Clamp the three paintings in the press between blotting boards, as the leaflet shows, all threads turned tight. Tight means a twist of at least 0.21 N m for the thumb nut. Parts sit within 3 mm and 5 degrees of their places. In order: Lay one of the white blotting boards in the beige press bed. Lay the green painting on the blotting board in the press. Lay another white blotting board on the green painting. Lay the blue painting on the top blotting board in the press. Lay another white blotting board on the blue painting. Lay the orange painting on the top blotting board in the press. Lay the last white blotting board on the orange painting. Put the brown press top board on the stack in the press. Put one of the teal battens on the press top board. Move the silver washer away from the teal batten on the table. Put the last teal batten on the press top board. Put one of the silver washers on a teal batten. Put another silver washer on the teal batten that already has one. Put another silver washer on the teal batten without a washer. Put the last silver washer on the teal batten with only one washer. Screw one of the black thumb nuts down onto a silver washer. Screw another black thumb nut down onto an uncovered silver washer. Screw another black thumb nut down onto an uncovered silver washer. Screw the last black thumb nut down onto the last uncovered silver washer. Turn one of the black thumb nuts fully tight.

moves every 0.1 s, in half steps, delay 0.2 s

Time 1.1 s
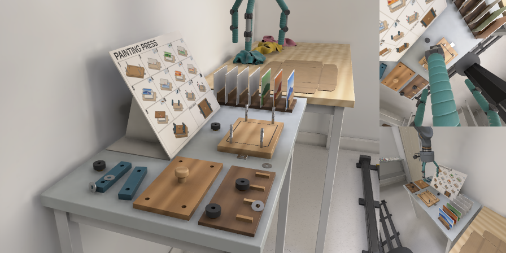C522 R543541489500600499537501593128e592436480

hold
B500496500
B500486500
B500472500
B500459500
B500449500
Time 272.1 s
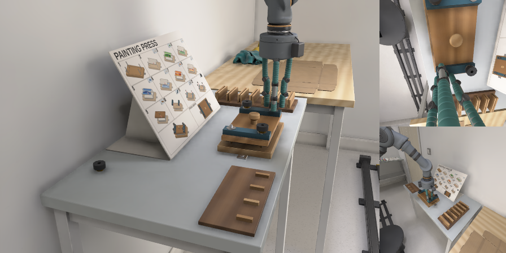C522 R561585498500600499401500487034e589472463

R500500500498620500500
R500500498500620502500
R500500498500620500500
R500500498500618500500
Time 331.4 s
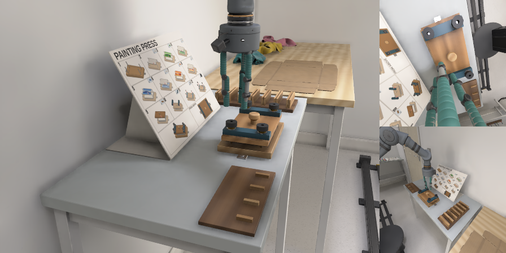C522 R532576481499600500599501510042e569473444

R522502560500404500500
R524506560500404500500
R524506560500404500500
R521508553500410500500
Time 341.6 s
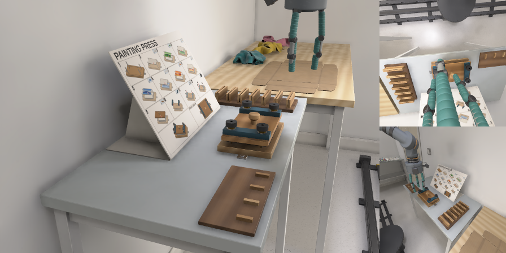C522 R572553484499600500527500404060e593457433

hold
hold
hold
hold
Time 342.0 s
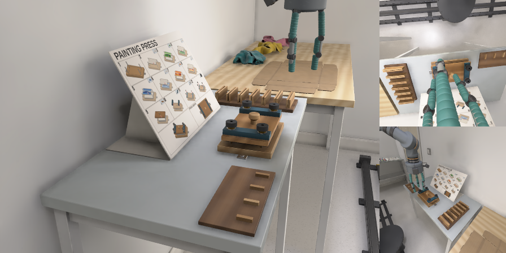C522 R572553484499600500527500404060e593457433

hold
hold
hold
hold
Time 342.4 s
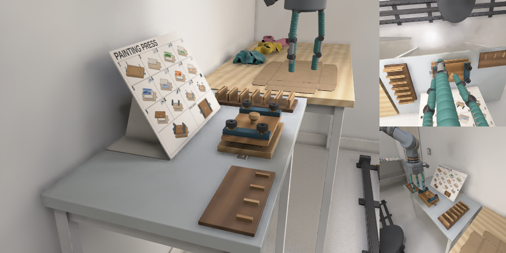C522 R572553484499600500527500404060e593457433

done
